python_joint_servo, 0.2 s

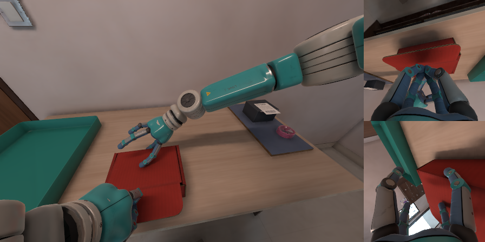R joints 52 34 -82 81 -60 20 -1, 443 -6 900, 10 82 -57, -94 -11 -32, 104, tips 0 -61 126, 58 0 127, 0 57 127, -56 0 127. L joints 28 21 -74 125 7 -93 14, 277 27 922, 43 -23 -88, -21 92 -34, 0, tips 0 6 125, 8 0 124, 0 -7 124, -7 0 125. Torso joints 592. Base. Head -23 38. Camera 155 -34 1199, 73 -31 -61, -39 -92 0
right.servo_j([0.902, 0.589, -1.438, 1.407, -1.051, 0.355, -0.016])
right.gripper.move(0.104)
right.move_thumb(0.000, -0.061, 0.126)
right.move_index(0.058, 0.000, 0.127)
right.move_middle(0.000, 0.057, 0.127)
right.move_ring(-0.056, 0.000, 0.127)
left.servo_j([0.483, 0.374, -1.295, 2.183, 0.125, -1.627, 0.250])
left.gripper.move(0.000)
left.move_thumb(0.000, 0.006, 0.125)
left.move_index(0.008, 0.000, 0.124)
left.move_middle(0.000, -0.007, 0.124)
left.move_ring(-0.007, 0.000, 0.125)
torso.move(0.592)
base.move(0.000, 0.000, 0.000)
head.move(-0.406, 0.660)

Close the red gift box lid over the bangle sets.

right.servo_j([0.901, 0.585, -1.447, 1.407, -1.060, 0.343, -0.016])
right.gripper.move(0.095)
right.move_thumb(0.000, -0.057, 0.126)
right.move_index(0.051, 0.000, 0.126)
right.move_middle(0.000, 0.051, 0.127)
right.move_ring(-0.051, 0.000, 0.127)
left.servo_j([0.477, 0.340, -1.308, 2.115, 0.127, -1.590, 0.247])
left.move_thumb(0.000, -0.001, 0.121)
left.move_index(0.000, 0.000, 0.121)
left.move_middle(0.000, -0.001, 0.120)
left.move_ring(0.002, 0.000, 0.120)
